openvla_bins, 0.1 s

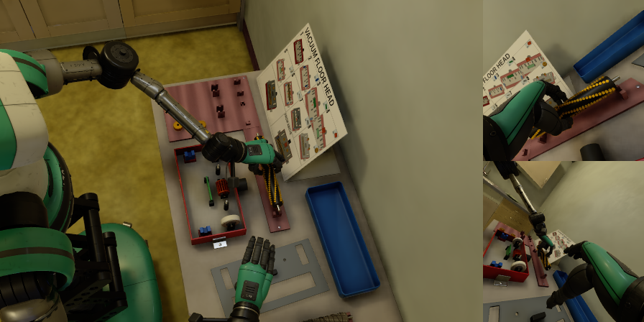R 22 247 1256, 11 -19 98, 20 -96 -21, 96, tips 15 -12 123, 21 106 124, 4 106 125, -13 107 122, -28 104 102. L 76 26 1514, 21 41 89, -95 29 9, 30, tips 15 -25 124, 24 -70 125, 6 -70 125, -10 -42 56, -22 -42 51. Base. Camera 2171, 5 -47 -88

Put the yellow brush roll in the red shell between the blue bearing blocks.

128 128 128 128 128 128 255 128 128 128 128 128 128 128 128 128 128 128 128 128 128 128 126 121 113 129 127 129 40 128 128 128 128 128 128 128 128 128 128 128 128 128 128 128 128 128 128
